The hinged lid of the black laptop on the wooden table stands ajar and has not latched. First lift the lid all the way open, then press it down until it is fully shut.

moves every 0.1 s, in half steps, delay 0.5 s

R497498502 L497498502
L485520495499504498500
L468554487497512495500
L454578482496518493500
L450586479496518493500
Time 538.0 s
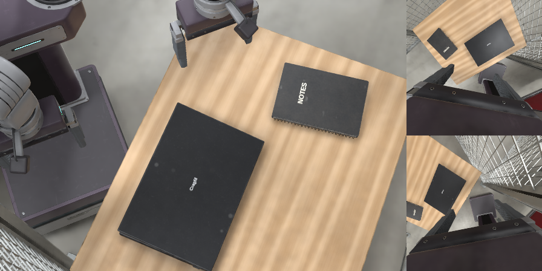C569 R425756340500600500407500463110e372674373 L497747384500600500407500463110e444664417

L450590479495520491500
L450594479493522493500
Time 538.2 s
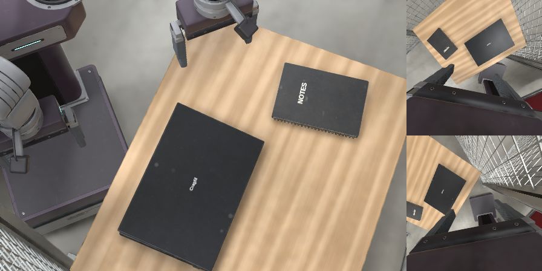C569 R425756340500600500407500463110e372674373 L497747384500600500407500463110e444664417

L450596479493524493500
L451596478492524491500
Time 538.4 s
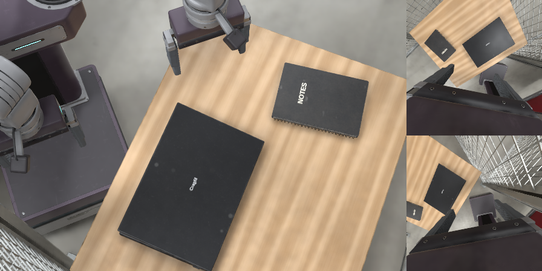C569 R425756340500600500407500463110e372674373 L493755382502600499405501468110e442664416

L453598477492526491500
L456598478492528491500
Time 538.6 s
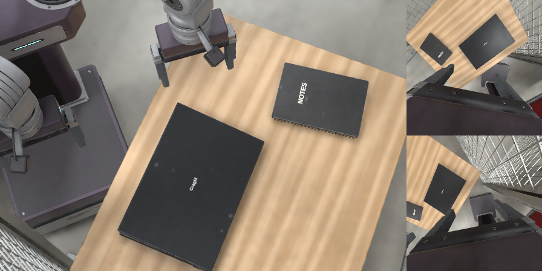C569 R425756340500600500407500463110e372674373 L488764380504600497403503474110e441664416

L459600478491530489500
L461602479491530489500
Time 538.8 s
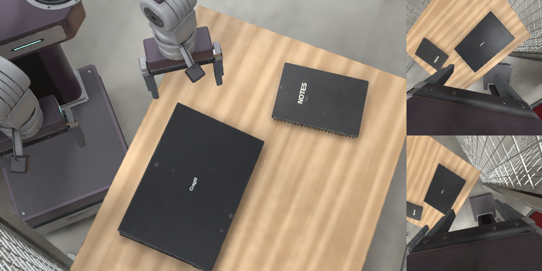C569 R425756340500600500407500463110e372674373 L483775378507600495402506483110e442664413

L466600479490532487500
L471598480491534485500
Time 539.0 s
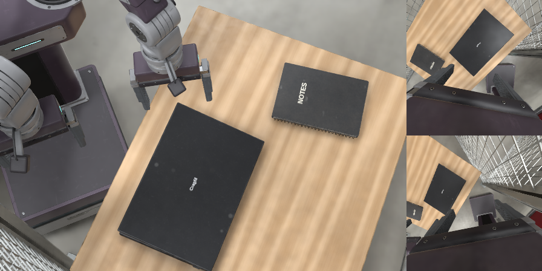C569 R425756340500600500407500463110e372674373 L478786376510599492401509491110e443666409

L478590483491536485500
L487584487492536484500
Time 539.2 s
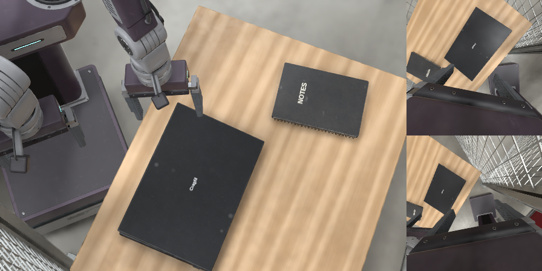C569 R425756340500600500407500463110e372674373 L474796373512599488401512502110e447670403

L495558491494526487500
L498526497497512495500
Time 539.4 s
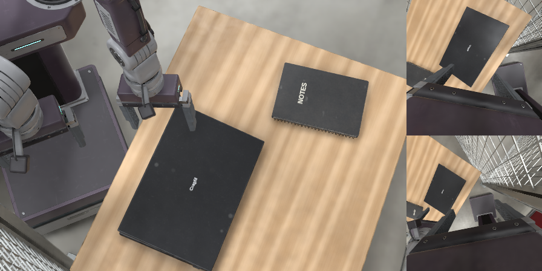C569 R425756340500600500407500463110e372674373 L470808371514598484402516512110e451677395

hold
hold
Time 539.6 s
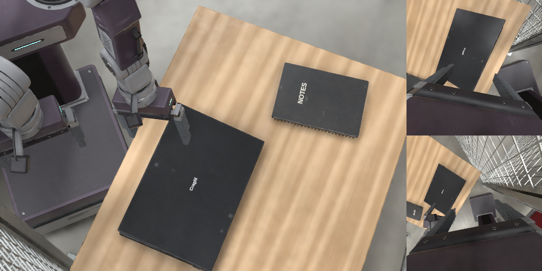C569 R425756340500600500407500463110e372674373 L468818369517596479405522524110e455686386

hold
hold
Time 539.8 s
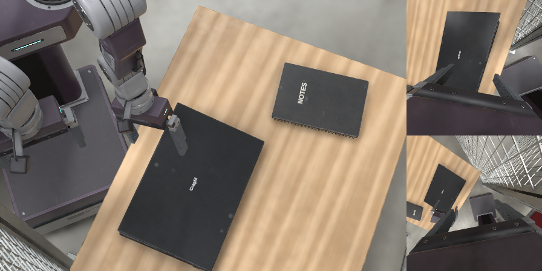C569 R425756340500600500407500463110e372674373 L467827368519595475411528535110e458697379

L511522498497500495500
L522544494494502490500
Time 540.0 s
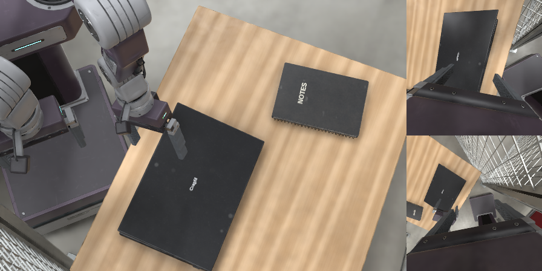C569 R425756340500600500407500463110e372674373 L467828368519594473412529538110e459701377

L528550492491502489500
L527542491491502489500
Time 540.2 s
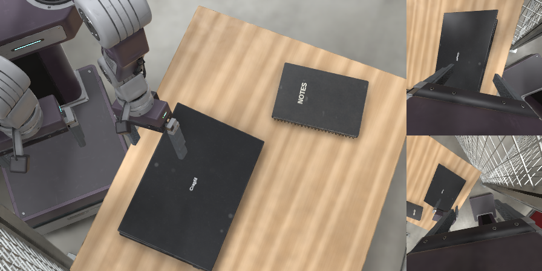C569 R425756340500600500407500463110e372674373 L467828368519594473412529537110e459701377

L525534492492500491500
L523522491494500490500
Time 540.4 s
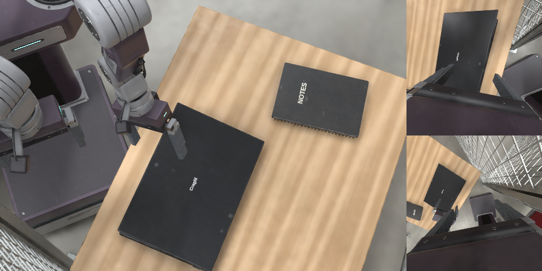C569 R425756340500600500407500463110e372674373 L467829367520594473412529537110e459701377

L519496493495500491500
L517468494
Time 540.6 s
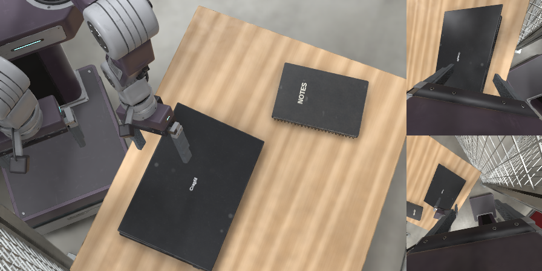C569 R425756340500600500407500463110e372674373 L470835366523593470413534537110e462708376

L517442494498500497500
L524424490
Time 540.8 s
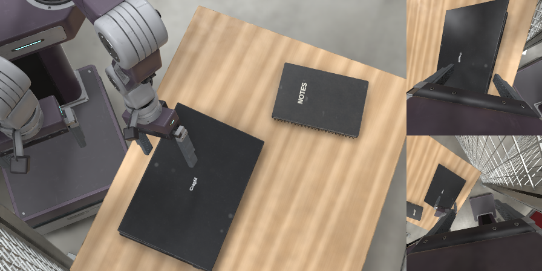C569 R425756340500600500407500463110e372674373 L473839365526591467415538537110e464714376

L531414486500498496500
L541408482
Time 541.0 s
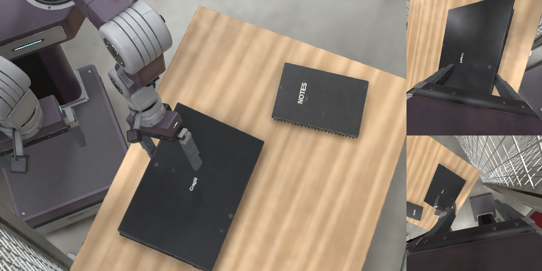C569 R425756340500600500407500463110e372674373 L475841364529589465416541536110e466719376

L549410477499498494500
L557414474499498494500
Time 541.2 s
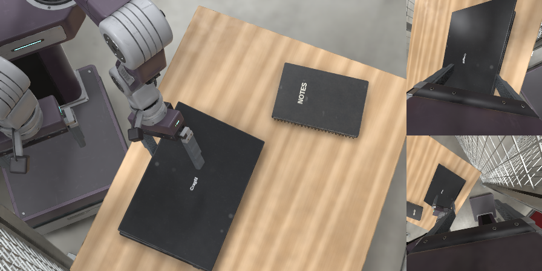C569 R425756340500600500407500463110e372674373 L477837364530589465417542536110e466716376

L565420472499498494500
L571426471500498493500
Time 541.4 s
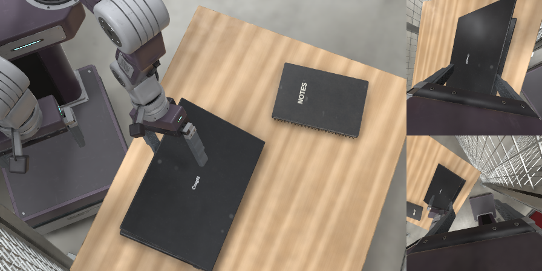C569 R425756340500600500407500463110e372674373 L479829363530589465417542536110e466708379

L576434467
L581440464499498494500
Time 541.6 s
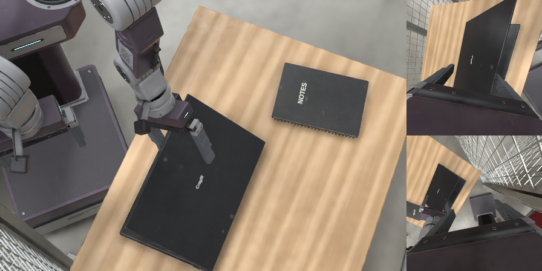C569 R425756340500600500407500463110e372674373 L484819361531589465417543536110e463698383

L586450464499498494500
L590462464500498493500
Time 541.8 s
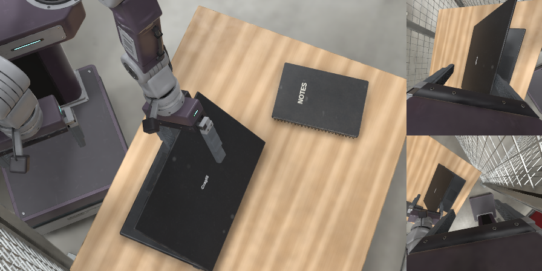C569 R425756340500600500407500463110e372674373 L489811359532588466417544535110e461689388

L592474463500498493500
L594484462498498492500
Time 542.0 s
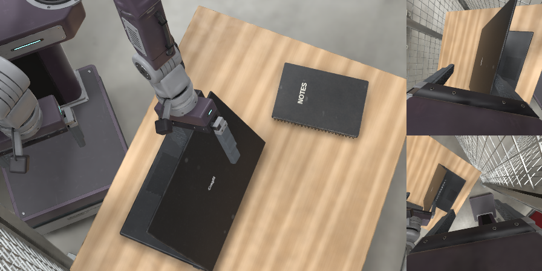C569 R425756340500600500407500463110e372674373 L497804355534588466418545536110e460684392

L593496464498498492500
L587506466498498492500
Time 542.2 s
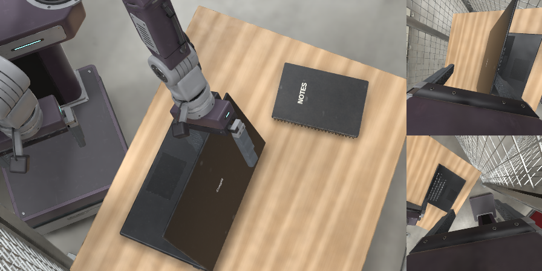C569 R425756340500600500407500463110e372674373 L505798352535588467418546535110e459682394

L578514471
L569518474498500492500
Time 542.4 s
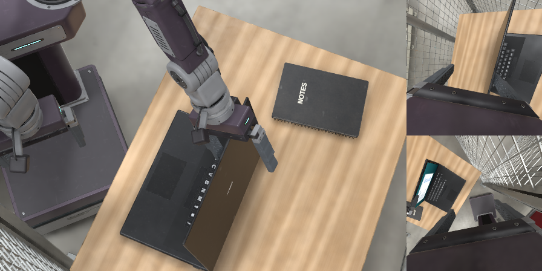C569 R425756340500600500407500463110e372674373 L515795348536587468419547535110e461683395

L555518478
L545518482497498495500
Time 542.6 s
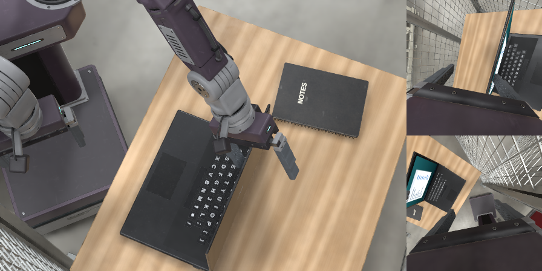C569 R425756340500600500407500463110e372674373 L525794343538587468420548535110e464687394

L537516487497498495500
L529516489
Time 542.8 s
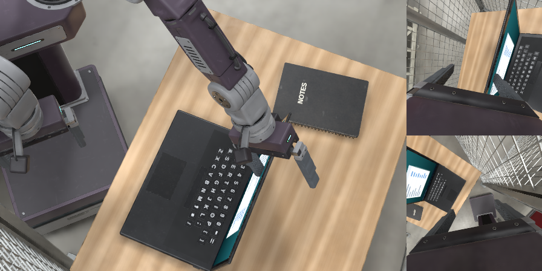C569 R425756340500600500407500463110e372674373 L534796339540586468420549534110e468693392

L523514491
L518512491
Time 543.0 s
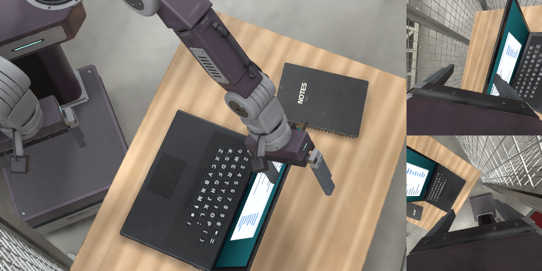C569 R425756340500600500407500463110e372674373 L541798337541585468421551534110e472700390

L511508495
hold
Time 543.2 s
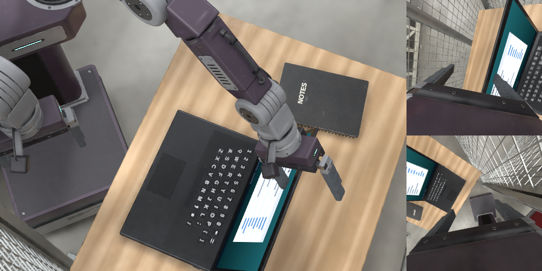C569 R425756340500600500407500463110e372674373 L545800335542585467421552533110e474705389

hold
hold
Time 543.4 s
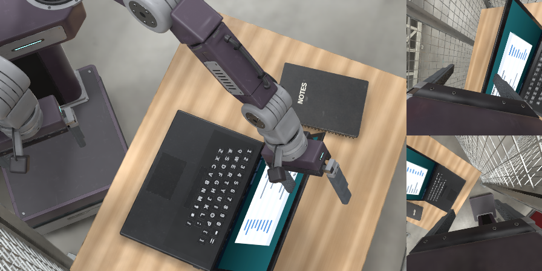C569 R425756340500600500407500463110e372674373 L548802333543584467422553533110e476710389

L471520511506500506500
L443542521509498515500
